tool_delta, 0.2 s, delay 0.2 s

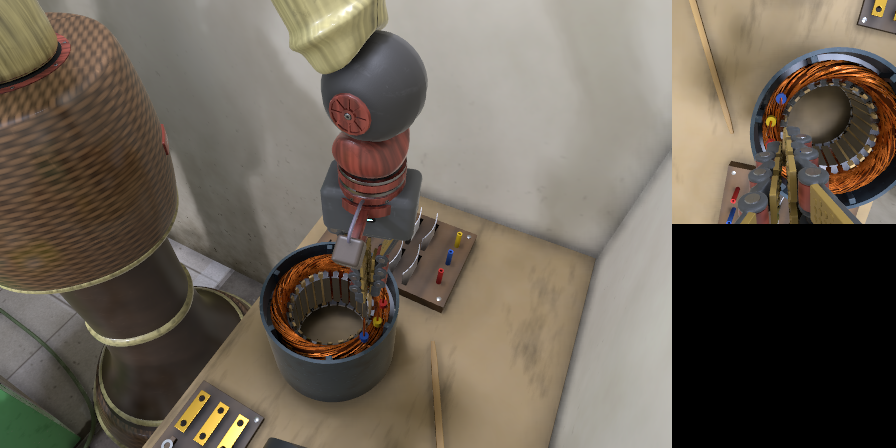R 22 475 310, 0 100 1, -97 0 25, 2. Camera 684, -3 76 65, 100 4 0

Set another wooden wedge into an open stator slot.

R499501518500500501498
